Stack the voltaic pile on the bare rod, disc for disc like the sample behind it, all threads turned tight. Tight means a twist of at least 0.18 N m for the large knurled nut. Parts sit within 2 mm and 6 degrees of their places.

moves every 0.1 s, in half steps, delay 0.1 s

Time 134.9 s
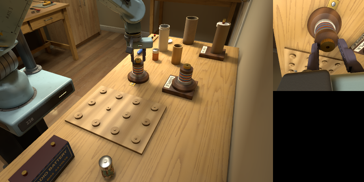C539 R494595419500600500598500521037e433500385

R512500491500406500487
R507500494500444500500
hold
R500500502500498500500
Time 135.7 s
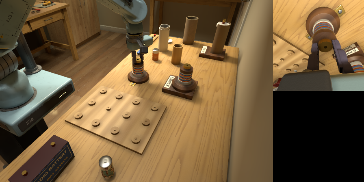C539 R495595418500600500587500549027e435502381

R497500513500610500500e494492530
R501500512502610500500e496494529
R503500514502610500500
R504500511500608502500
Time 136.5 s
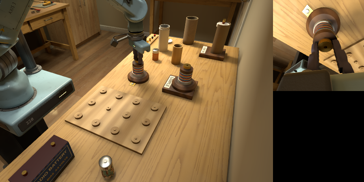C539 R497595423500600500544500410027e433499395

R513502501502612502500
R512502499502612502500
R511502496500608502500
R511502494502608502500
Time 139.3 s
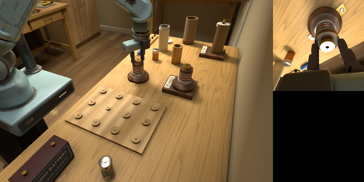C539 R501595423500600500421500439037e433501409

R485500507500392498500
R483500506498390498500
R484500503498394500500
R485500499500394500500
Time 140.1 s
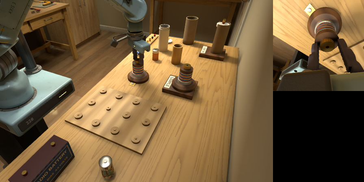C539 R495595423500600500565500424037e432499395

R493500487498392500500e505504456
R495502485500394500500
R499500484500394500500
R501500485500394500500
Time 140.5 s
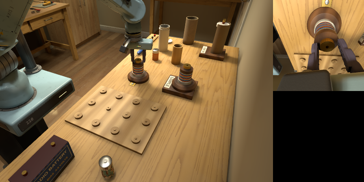C539 R494595420499600500600500493037e433500387

R507500486500392500500
R510500490500402500463
R509500496500440500500
hold
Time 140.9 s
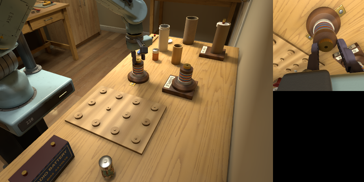C539 R495595418500600500578501562032e435502379

hold
R500500500
hold
R500500500500510498500
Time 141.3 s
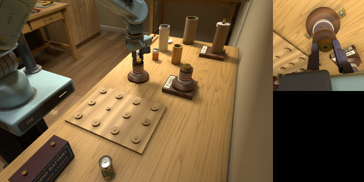C539 R496595418500600500576501565027e436503379

R497500505500548500500
R496500509500584500500
R496500511500600500500
R499500513502604500500
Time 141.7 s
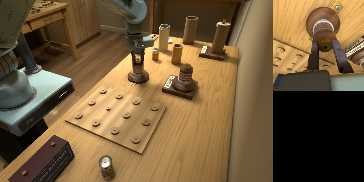C539 R495595419500600499596501527027e435502382

R501500512502604500500
R503500512500602500500
R506500511500604500500
R508500510500604502500
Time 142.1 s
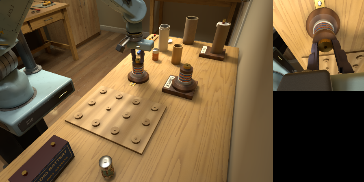C539 R495595422500600500588500452027e433500389

R510500508502604502500
R509500506502594500500
R507500503500556500500
R502500502500520500500
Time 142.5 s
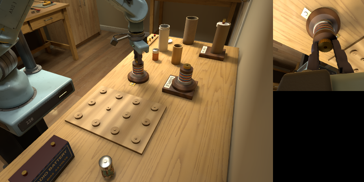C539 R497595423500600500536500407027e433499396

hold
hold
R504500501500528500500
R507500503500556500500
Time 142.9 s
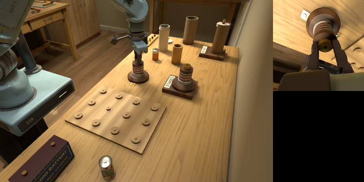C539 R497595423500600500531500405027e433499397

R508500500502566500500
R508500500502566500500
R508500500502566502500
R508500498502568502500
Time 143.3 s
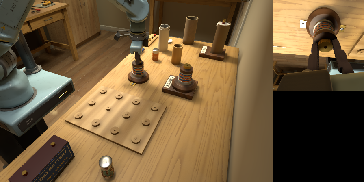C539 R499595423500600500483500402027e433499401

R507500496500568500500
R507500496500562500500
R505500497500538500500
R502500500500514500500
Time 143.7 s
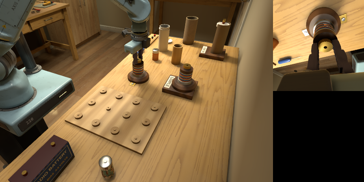C539 R500595423500600500441500419027e432500405

hold
hold
R502500500500516500500
R503500497502532500500
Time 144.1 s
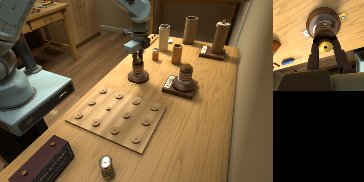C539 R500595423500600500438500422027e432500406

R503500497502538500500
R503500497500536500500
R502500498500524500500
hold
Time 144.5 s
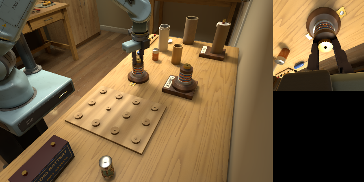C539 R501595422500600500420500440027e432500407

hold
R500500500500500500518
hold
hold
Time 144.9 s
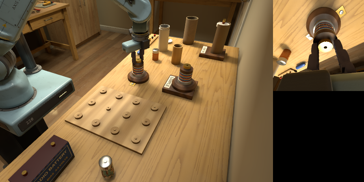C539 R501595422500600500420500441034e432500408

hold
R500498500
R502492502
R505480503
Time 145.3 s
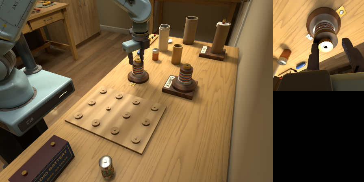C539 R501595422500600500419500441045e432500408

R503456503
R498434502500500500527
R485420507
R474416514
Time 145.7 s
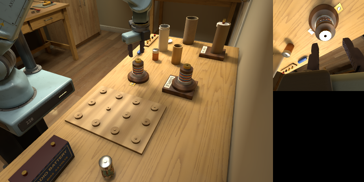C539 R501584423500600500419500441050e429498407

R461424519
R456434522
R461452519
R474466514
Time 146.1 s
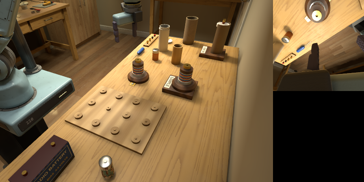C539 R493569427500600500419500441072e419490407

R487484507
hold
hold
hold
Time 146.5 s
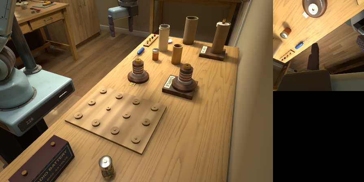C539 R490565428500600500419500441072e415488407

hold
hold
hold
hold
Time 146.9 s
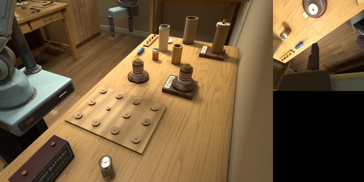C539 R490565428500600500419500441072e415488407

hold
hold
hold
hold
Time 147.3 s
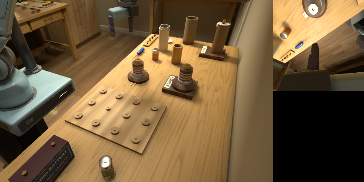C539 R490565428500600500419500441072e415488407

done
